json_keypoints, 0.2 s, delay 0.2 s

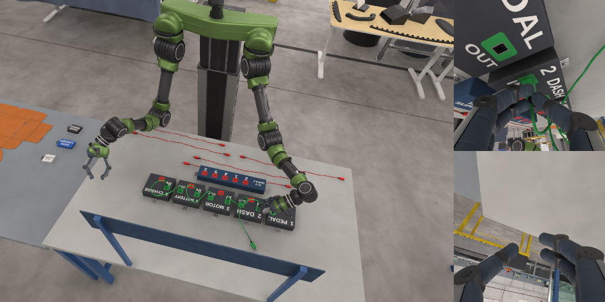R 708 -360 164, 68 11 -72, -43 86 -28, 27, tips 0 -23 146, 12 21 147, -12 21 146. L 619 400 81, -16 -57 -81, 87 -47 15, 0, tips 0 12 144, 12 -3 145, -12 -5 145. Base. Camera 1242 272 1203, -63 -8 -78, -22 97 8
{"right": {"points": [625.9, -372.9, 250.5, 718.0, -379.8, 170.4, 697.9, -339.6, 157.4], "thumb": [0.0, -22.7, 145.6], "index": [11.5, 21.0, 146.7], "middle": [-11.5, 21.4, 146.2]}, "left": {"points": [639.0, 468.0, 178.1, 628.1, 395.1, 82.9, 610.7, 404.5, 79.8], "thumb": [0.0, 11.5, 144.3], "index": [11.5, -2.6, 144.9], "middle": [-11.5, -5.3, 144.9]}, "base": [0.0, 0.0, 0.000]}

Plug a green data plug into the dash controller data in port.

{"right": {"points": [629.3, -370.7, 249.4, 721.3, -377.7, 169.1, 701.1, -337.5, 156.1], "thumb": [0.0, -23.1, 145.4], "index": [11.5, 20.7, 147.1], "middle": [-11.5, 21.4, 146.3]}, "left": {"points": [641.9, 475.0, 190.4, 643.6, 396.8, 96.5, 603.2, 418.3, 89.3], "thumb": [0.0, 23.2, 145.3], "index": [11.5, -21.2, 146.7], "middle": [-11.5, -22.3, 147.0]}, "base": [0.1, 0.1, 0.000]}
